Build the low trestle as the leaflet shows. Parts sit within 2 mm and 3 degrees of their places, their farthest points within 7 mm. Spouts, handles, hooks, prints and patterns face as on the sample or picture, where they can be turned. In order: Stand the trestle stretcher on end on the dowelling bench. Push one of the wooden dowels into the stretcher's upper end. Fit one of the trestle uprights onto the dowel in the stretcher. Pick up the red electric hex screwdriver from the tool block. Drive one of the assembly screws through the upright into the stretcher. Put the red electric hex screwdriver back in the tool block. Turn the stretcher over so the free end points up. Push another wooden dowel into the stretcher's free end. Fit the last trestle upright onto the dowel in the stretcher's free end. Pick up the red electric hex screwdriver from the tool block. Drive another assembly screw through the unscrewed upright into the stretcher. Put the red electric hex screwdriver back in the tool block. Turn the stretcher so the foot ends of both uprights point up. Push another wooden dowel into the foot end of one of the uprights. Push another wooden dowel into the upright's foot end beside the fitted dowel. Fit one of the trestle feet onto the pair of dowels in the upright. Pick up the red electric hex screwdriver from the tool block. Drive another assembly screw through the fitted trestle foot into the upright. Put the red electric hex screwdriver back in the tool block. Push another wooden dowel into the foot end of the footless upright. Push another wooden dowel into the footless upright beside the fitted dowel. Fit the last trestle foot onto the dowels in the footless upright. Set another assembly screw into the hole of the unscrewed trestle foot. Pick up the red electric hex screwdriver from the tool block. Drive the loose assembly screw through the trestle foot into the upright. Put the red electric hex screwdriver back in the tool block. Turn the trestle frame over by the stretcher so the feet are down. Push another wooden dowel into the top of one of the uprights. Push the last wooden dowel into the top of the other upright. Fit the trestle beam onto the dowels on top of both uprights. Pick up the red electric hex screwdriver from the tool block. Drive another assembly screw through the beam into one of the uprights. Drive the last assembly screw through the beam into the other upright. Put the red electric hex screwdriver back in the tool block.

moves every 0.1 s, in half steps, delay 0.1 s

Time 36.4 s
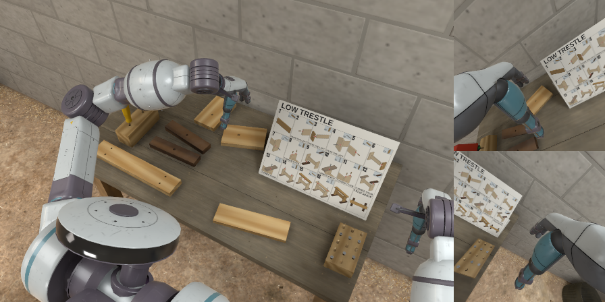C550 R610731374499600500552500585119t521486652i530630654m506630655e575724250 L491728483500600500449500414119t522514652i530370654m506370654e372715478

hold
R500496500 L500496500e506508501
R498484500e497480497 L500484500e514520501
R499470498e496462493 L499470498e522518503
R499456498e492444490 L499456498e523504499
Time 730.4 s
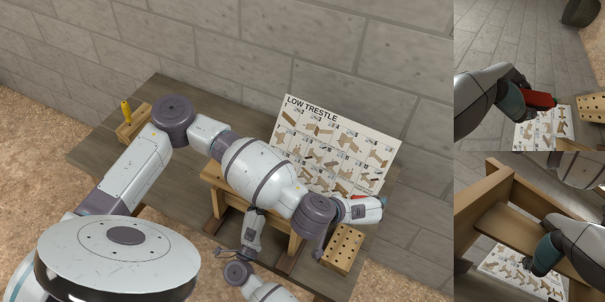C550 R515780427546520587510402517022t522530649i531580651m506566651e563795286 L577738393522572566403521509035t520474653i530419654m506418653e452693435

L499518498e500512502
hold
hold
Lt505470492m500510497
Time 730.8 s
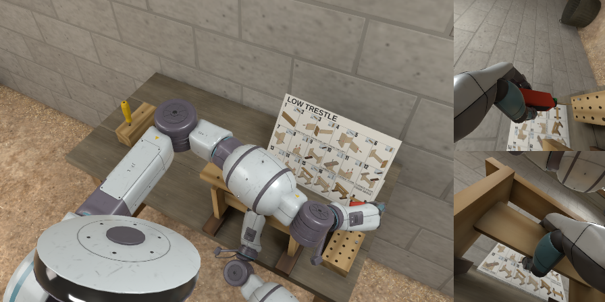C550 R515780427546520587510402517022t522530649i531580651m506566651e563795286 L577741393522572566403522509035t520474653i530419654m506418653e453694435

hold
L500498500
hold
hold
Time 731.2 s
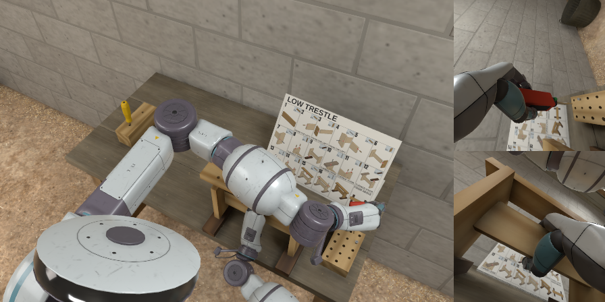C550 R515780427546520587510402517022t522530649i531580651m506566651e563795286 L577741393522572566403521509035t521474654i530418654m505418654e453694435

hold
L504498499498500501500
L508496500495500505500
L510496500494500507500
L510498500495500505500
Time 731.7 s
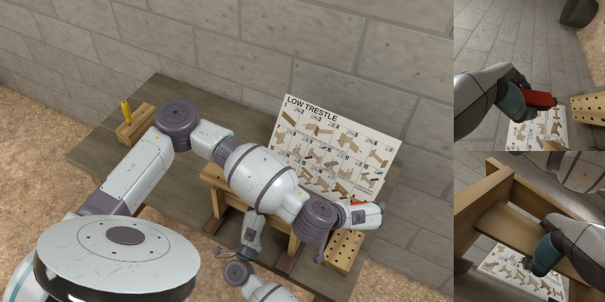C550 R515780427546520587510402517022t522530649i531580651m506566651e563795286 L578741393519575563402518508035t521474653i530418654m505418654e454694434

L510498500495500505500
L510498500494500507500
L510496500494500507500
L511496498495500505500
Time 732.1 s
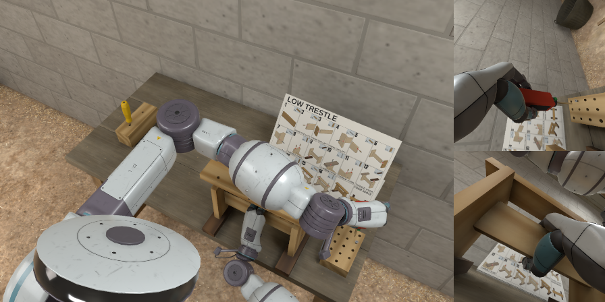C550 R515780427546520587510402517022t522530649i531580651m506566651e563795286 L581741393516578560401514507035t521474653i530418654m505418654e455693433

L513498499495500505500
L511498498494500507500
L510498500492500506500
Rm500492498 L510498500493500504500e508490494
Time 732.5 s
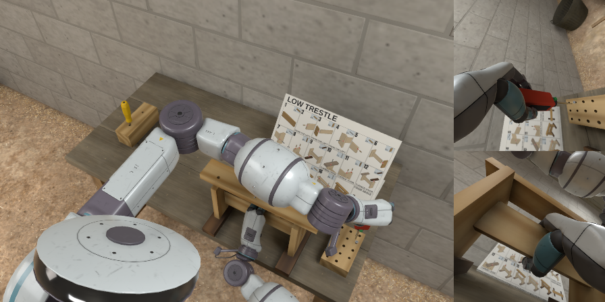C550 R515780427546520587510402517022t522530649i531580651m506566651e563795286 L583741393512581557401510507035t521474653i530418654m505418654e457693432

L512500503495500505500e507496496
L512500503497500505500e507498496
L509508504497500503500
L507504506
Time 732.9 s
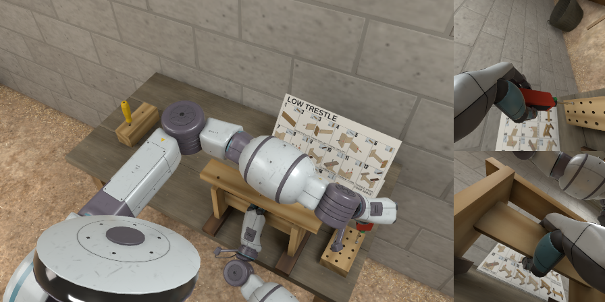C550 R515780427546520587510402517023t522530649i531580651m506567652e563795286 L585742394509584554400507506035t521474653i530418654m505418654e459692431

L501508502
hold
hold
Rm501491496
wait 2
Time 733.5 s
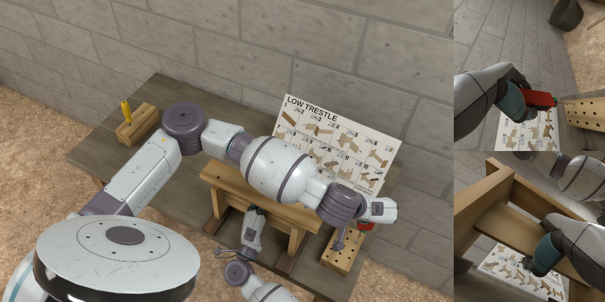C550 R515780427545520587510402517022t522530649i531580651m507566652e563795286 L585743394510584554400507507035t521474653i530418654m505418654e459693431

Lt505470492i499517495m501508497
hold
hold
L500500502
L501504502
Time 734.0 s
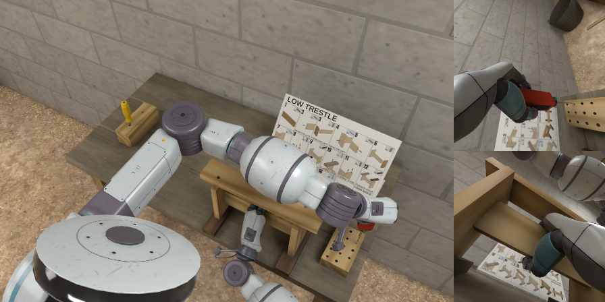C550 R515780427546520587510402517022t522530649i531580651m507566652e563795286 L585743394510584554400507507035t522474654i530418655m506418654e459694431

L503506505
L501504502
L500502502
hold
